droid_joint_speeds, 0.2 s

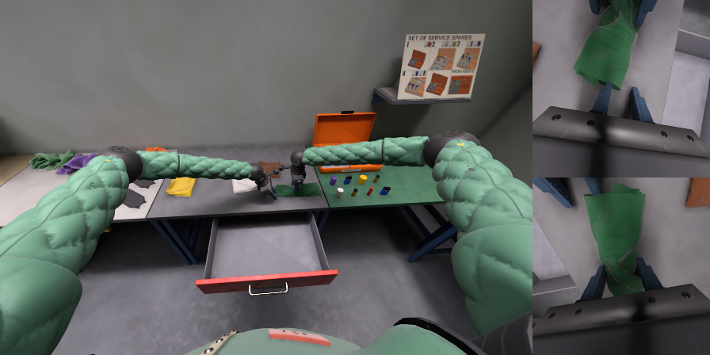R joints 81 40 -110 90 81 -64 -35, 804 -227 841, 0 0 -100, 100 -2 0, 53. L joints 77 20 -111 84 97 -36 -34, 778 -112 820, -1 -50 -86, -100 2 0, 32. Torso joints 817. Base. Head -5 44. Camera 150 -10 1579, 71 -6 -70, -9 -100 0

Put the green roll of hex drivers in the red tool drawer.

[0.05, 0.03, 0.03, 0.06, 0.03, -0.06, 0.00, 0.43, 0.00, 0.00, 0.00, 0.00, 0.00, 0.00, 0.00, 0.71, 0.000, 0.000, 0.000, 0.00, 0.00, 0.00]
